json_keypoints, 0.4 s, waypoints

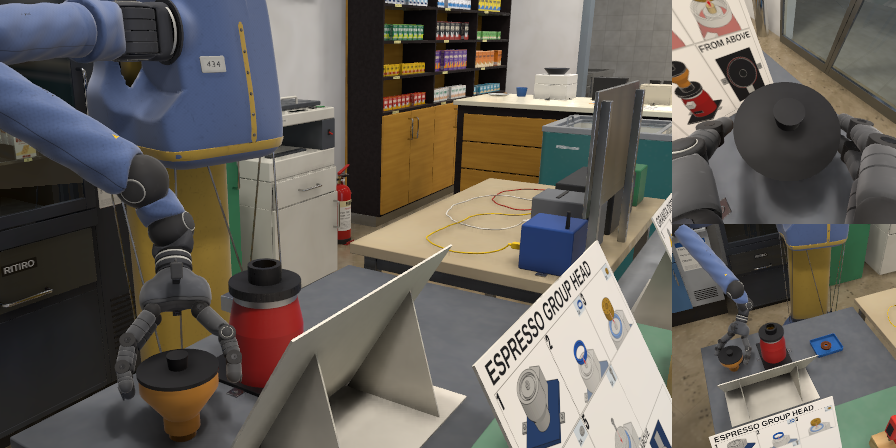R 780 -577 97, 64 -38 -67, -51 -86 0, 135, tips 0 -79 177, 15 78 179, -15 78 179. Base. Camera 1568 -1038 588, -68 68 -28, 71 71 0
{"arm": {"points": [703.1, -530.7, 177.1, 819.5, -510.2, 96.9, 740.0, -642.9, 96.9], "thumb": [0.0, -79.1, 176.9], "index": [15.2, 78.5, 178.5], "middle": [-15.2, 77.6, 178.5]}, "base": [0.0, 0.0, 0.000]}

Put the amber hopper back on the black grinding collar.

{"arm": {"points": [703.4, -531.3, 177.3, 816.2, -516.6, 96.9, 743.5, -637.9, 97.2], "thumb": [0.0, -73.0, 176.9], "index": [15.2, 70.3, 178.5], "middle": [-15.2, 69.6, 178.5]}, "base": [0.1, 0.0, 0.000]}
